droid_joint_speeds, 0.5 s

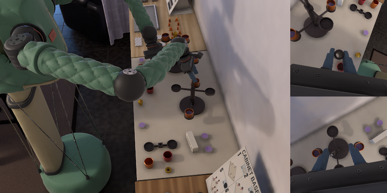R joints 96 37 -111 103 -116 69 89, 876 -146 268, 40 -11 -91, -25 -97 0, 54. L joints 73 44 -95 117 -110 45 0, 692 8 206, 15 -57 -81, -97 -26 0, 23. Torso joints 850. Base. Camera 634 -1354 1397, -2 70 -72, 100 -6 -8

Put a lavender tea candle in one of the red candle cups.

[-0.07, 0.24, -0.06, -0.19, 0.34, -0.25, -0.82, 0.51, 0.20, -0.26, 0.09, -0.31, 0.33, 0.12, -0.14, 0.99, -0.001, 0.000, 0.000, 0.000]
